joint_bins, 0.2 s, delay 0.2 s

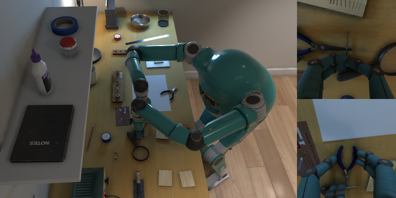R joints 104 62 -58 112 -89 97 102, 478 -136 19, -4 3 -100, -87 49 5, 48, tips 0 -32 146, 12 34 146, -12 32 146. L joints 115 28 -63 75 -101 97 133, 560 -50 6, 2 -2 -100, 46 89 -1, 0, tips 0 5 132, 12 -7 133, -12 -7 133. Torso joints 277. Base. Camera 1008 780 1294, -36 -58 -73, -86 51 1

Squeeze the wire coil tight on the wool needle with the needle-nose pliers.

128 128 128 128 128 128 128 111 128 126 128 128 130 128 128 131 128 127 131 128 136 124 125 132 0 128 128 128 128 128 128 128 128 128 128 128 128 128
